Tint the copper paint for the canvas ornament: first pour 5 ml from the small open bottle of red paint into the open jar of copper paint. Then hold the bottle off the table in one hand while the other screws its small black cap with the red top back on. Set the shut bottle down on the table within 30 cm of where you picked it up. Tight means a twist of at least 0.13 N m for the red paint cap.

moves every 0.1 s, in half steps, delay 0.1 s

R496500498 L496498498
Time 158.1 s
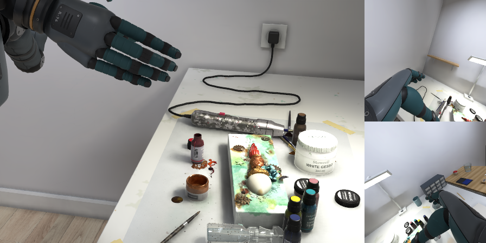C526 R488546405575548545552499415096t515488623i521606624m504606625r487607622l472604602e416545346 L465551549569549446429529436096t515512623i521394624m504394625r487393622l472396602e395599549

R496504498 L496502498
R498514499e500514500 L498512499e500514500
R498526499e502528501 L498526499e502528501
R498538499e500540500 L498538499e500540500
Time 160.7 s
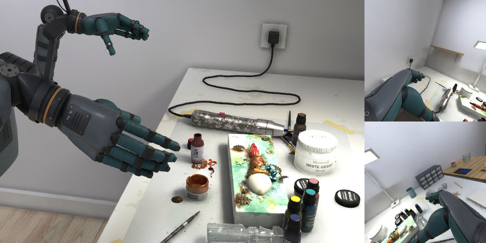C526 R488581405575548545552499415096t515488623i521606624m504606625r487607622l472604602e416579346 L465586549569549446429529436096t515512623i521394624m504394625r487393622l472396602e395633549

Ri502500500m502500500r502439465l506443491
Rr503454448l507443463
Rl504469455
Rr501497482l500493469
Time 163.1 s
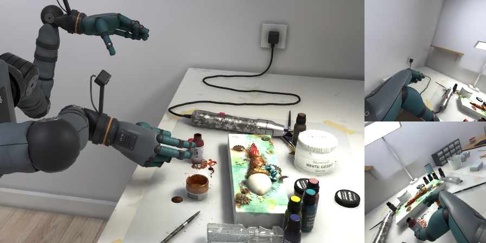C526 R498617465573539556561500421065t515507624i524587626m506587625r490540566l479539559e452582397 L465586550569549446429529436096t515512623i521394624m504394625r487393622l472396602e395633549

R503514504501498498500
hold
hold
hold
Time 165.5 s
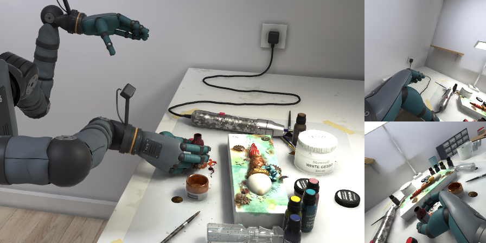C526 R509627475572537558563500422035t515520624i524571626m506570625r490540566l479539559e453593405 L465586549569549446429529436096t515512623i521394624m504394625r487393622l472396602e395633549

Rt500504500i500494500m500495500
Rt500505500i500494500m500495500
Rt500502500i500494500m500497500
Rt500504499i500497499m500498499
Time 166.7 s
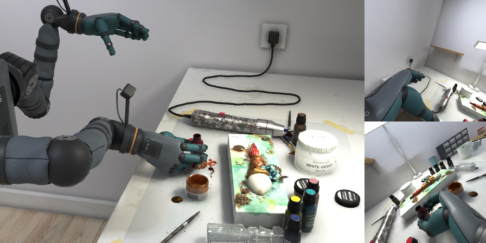C526 R509626476572537558563500422021t516527624i523561625m505563625r490540561l479540555e453593405 L465586549569549446429529436096t515512623i521394624m504394625r487393622l472396602e395633549

Rt502531488r500501497l500500498
hold
hold
R497490496i497485495r499501499l500501499
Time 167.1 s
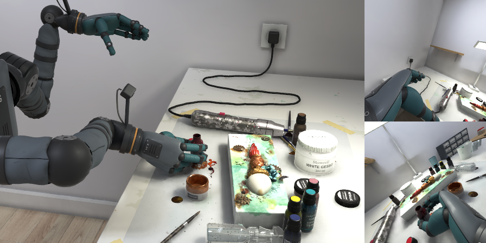C526 R509626476572537558563500422020t516526624i524561625m505563625r490541557l479540552e453593405 L465586549569549446429529436096t515512623i521394624m504394625r487393622l472396602e395633549

R497478494499498502500
R498466487487496502500
R500462479476494503500r500502499
R499462472469492504500
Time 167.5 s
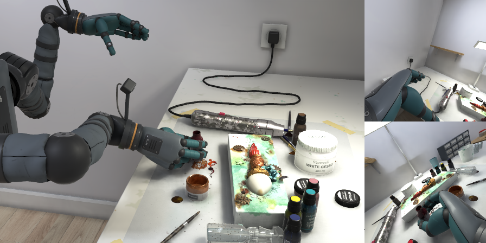C526 R509623474571541558564497423020t516527624i523561625m505563625r490541556l478541551e453590403 L465586549569549446429529436096t515512623i521394624m504394625r487393622l472396602e395633549

R498464465469492504500
R499466459469492504500
R498468456467490503500
R499472452467490503500
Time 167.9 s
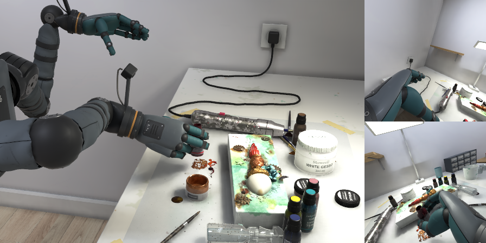C526 R509616467566556550569482430020t516527624i523561625m505563625r490543556l478541551e451579397 L465586549569549446429529436096t515512623i521394624m504394625r487393622l472396602e395633549

R499476450468492505500
R500482448468492505500t501531488
R499486447469492504500
R499490447467492503500t503533488i498483494m501483493
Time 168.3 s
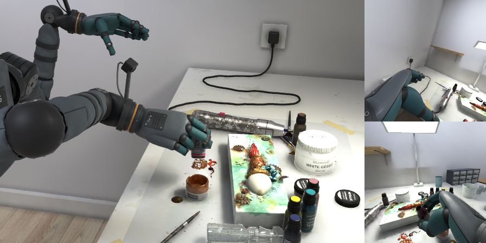C526 R509611456561569539574468441020t516527624i523561625m505563625r490543556l478541551e447570388 L465586549569549446429529436096t515512623i521394624m504394625r487393622l472396602e395633549

R498496449467490503500
R499504452469490504500
R498510456468492505500
R498516461466492505500t504535487i497483494m498482493
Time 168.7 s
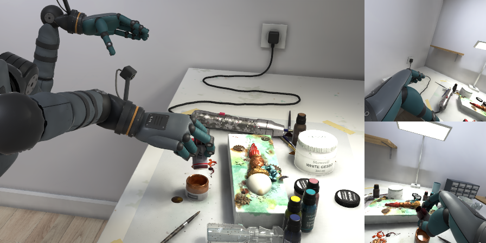C526 R509611444557579525579457456020t515526624i524560625m508563625r490543556l478541551e443565381 L465586549569549446429529436096t515512623i521394624m504394625r487393622l472396602e395633549

R498524465467492503500
R498528474471492503500
R499530481476494503500t504536486i495483493m498481491
R498524487483496502500
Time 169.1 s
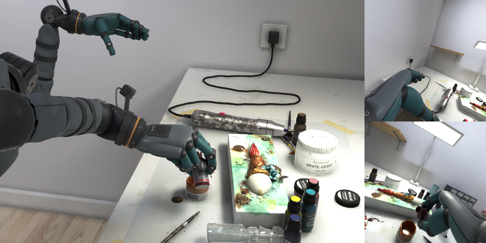C526 R509616436553584508583451473020t515526625i525559626m507563626r490543556l478541551e441563380 L465586549569549446429529436096t515512623i521394624m504394625r487393622l472396602e395633549

R497514494490498502500
R497506496
hold
R498500499500500500500
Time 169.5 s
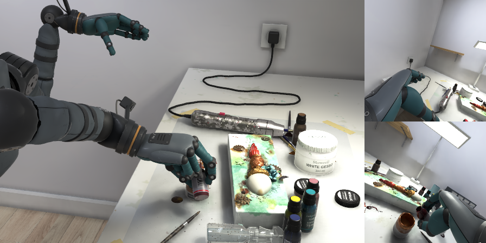C526 R509620434552585501584449479020t515526625i523560626m507562626r490543556l478541551e442564381 L465586550569549446429529436096t515512623i521394624m504394625r487393622l472396602e395633549

hold
hold
hold
hold
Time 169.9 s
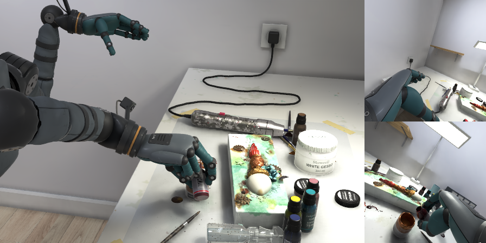C526 R509620434552586501584449479020t515526625i523560626m507562626r490543556l478541551e442564381 L465586549569549446429529436096t515512623i521394624m504394625r487393622l472396602e395633549

hold
hold
hold
hold
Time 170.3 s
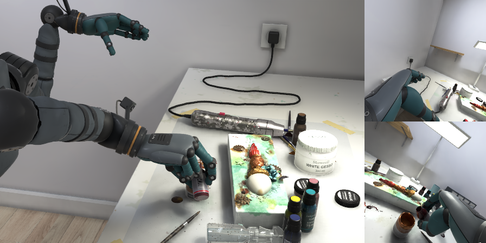C526 R509620434552586501584450479020t515526625i523560626m507562626r490543556l478541551e442564381 L465586549569549446429529436096t515512623i521394624m504394625r487393622l472396602e395633549

R498500499494500499500
R497500501488502498500
R499502502482504500500
R499502502479504500500
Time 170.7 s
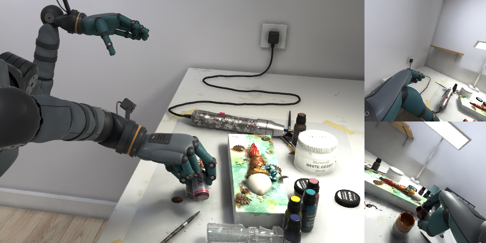C526 R509620434552585497583448481020t515526625i523560626m507562626r490543556l478541551e443563383 L465586549569549446429529436096t515512623i521394624m504394625r487393622l472396602e395633549

R498502504479502500500
R499502502479504500500
R497502501480502499500
R497502501483502498500
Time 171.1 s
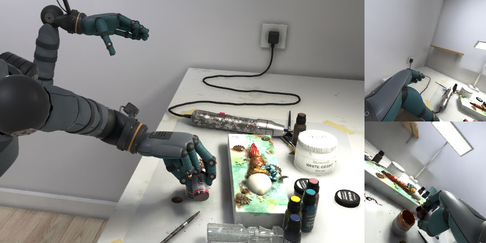C526 R509621434552584482583446487020t515526625i523560626m507562626r490543556l478541551e444562390 L465586549569549446429529436096t515512623i521394624m504394625r487393622l472396602e395633549

R497502501487502500500
R497500501487500500500
R497498501488500498500
R497498501489500499500
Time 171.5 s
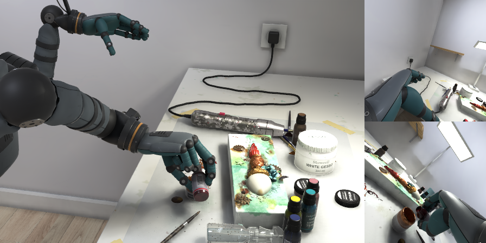C526 R509621434552581472583444493020t515526625i523560626m507562626r490543556l478541551e445561394 L465586549569549446429529436096t515512623i521394624m504394625r487393622l472396602e395633549

R497500501493500501500
R498500499496500500500
hold
hold
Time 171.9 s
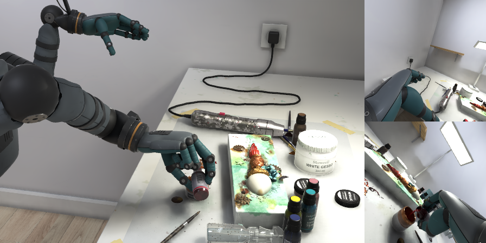C526 R509621435552579467582444497020t515526625i523560626m507562626r490543556l478541551e445561397 L465586549569549446429529436096t515512623i521394624m504394625r487393622l472396602e395633549

hold
hold
hold
hold
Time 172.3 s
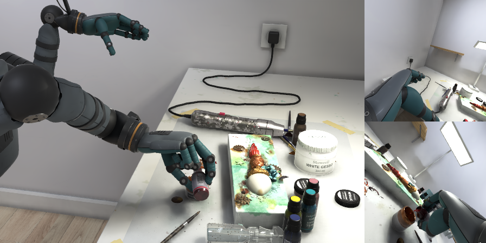C526 R509621435552578467582443497020t515526625i523560626m507562626r490543556l478541551e445561397 L465586549569549446429529436096t515512623i521394624m504394625r487393622l472396602e395633549

hold
hold
hold
hold
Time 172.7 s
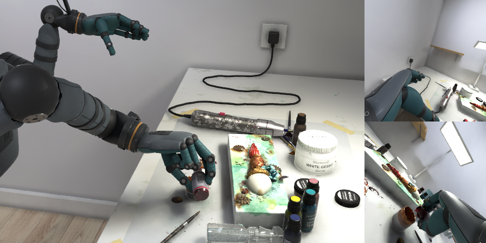C526 R509621435552578467582443497020t515526625i523560626m507562626r490543556l478541551e445561397 L465586549569549446429529436096t515512623i521394624m504394625r487393622l472396602e395633549

hold
hold
hold
hold
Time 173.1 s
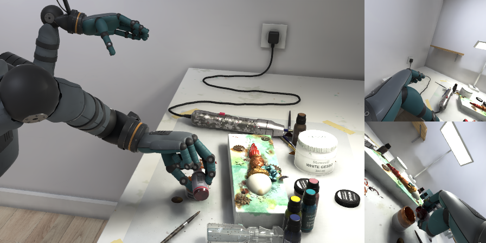C526 R509621435552578467582443497020t515526625i523560626m507562626r490543556l478541551e445561397 L465586549569549446429529436096t515512623i521394624m504394625r487393622l472396602e395633549

hold
hold
hold
hold
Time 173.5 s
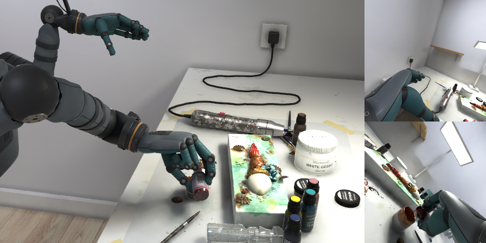C526 R509621435552578467582443497020t515526625i523560626m507562626r490543556l478541551e445561397 L465586549569549446429529436096t515512623i521394624m504394625r487393622l472396602e395633549

hold
hold
hold
hold
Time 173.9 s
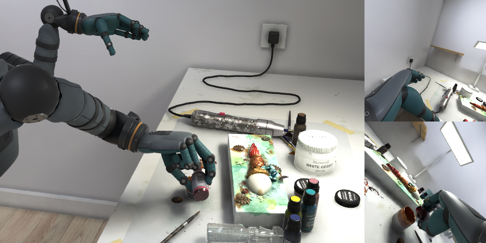C526 R509621435552578467582443497020t515526625i523560626m507562626r490543556l478541551e445561397 L465586549569549446429529436096t515512623i521394624m504394625r487393622l472396602e395633549

hold
hold
hold
hold
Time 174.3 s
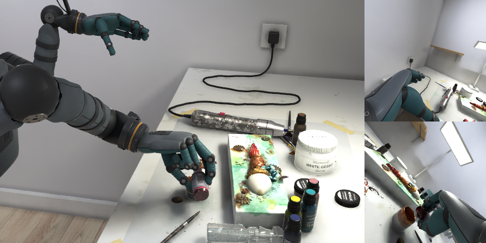C526 R509621435552578467582443497020t515526625i523560626m507562626r490543556l478541551e445561397 L465586549569549446429529436096t515512623i521394624m504394625r487393622l472396602e395633549

hold
hold
hold
hold
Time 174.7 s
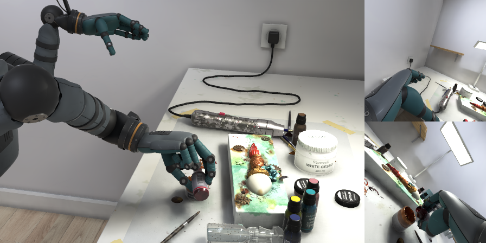C526 R509621435552578467582443497020t515526625i523560626m507562626r490543556l478541551e445561397 L465586549569549446429529436096t515512623i521394624m504394625r487393622l472396602e395633549

hold
hold
hold
hold
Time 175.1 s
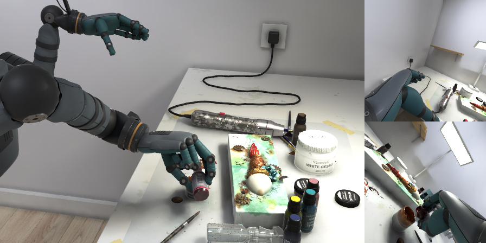C526 R509621435552578467582443497020t515526625i523560626m507562626r490543556l478541551e445561397 L465586549569549446429529436096t515512623i521394624m504394625r487393622l472396602e395633549

hold
hold
hold
hold
